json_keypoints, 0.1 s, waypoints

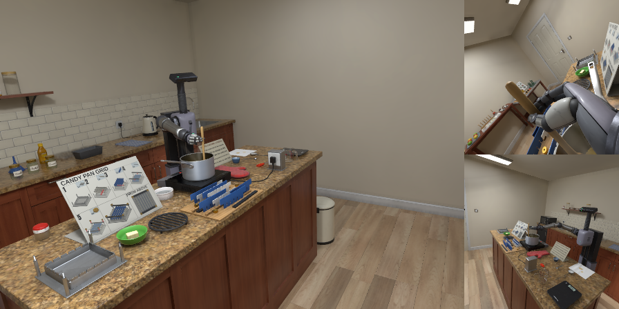R 800 -276 295, 86 51 -5, 51 -86 -4, 10, tips 12 24 105, 18 46 105, 5 46 105, -9 37 46. Base. Camera 2353 -1129 657, -80 54 -26, 58 81 -8
{"arm": {"points": [697.0, -336.6, 301.1, 792.6, -262.8, 295.2, 807.7, -288.5, 294.0], "thumb": [12.1, 23.9, 104.6], "index": [17.8, 46.3, 105.1], "middle": [5.3, 46.4, 104.8], "ring": [-8.5, 36.7, 46.5]}, "base": [0.0, 0.0, 0.000]}

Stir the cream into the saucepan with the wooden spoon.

{"arm": {"points": [642.2, -395.6, 301.0, 740.7, -326.5, 295.0, 750.7, -343.8, 294.3], "thumb": [16.3, 52.1, 92.8], "index": [16.1, 30.0, 97.2], "middle": [4.1, 36.3, 99.1], "ring": [-8.5, 36.7, 46.4]}, "base": [0.2, -0.7, 0.000]}
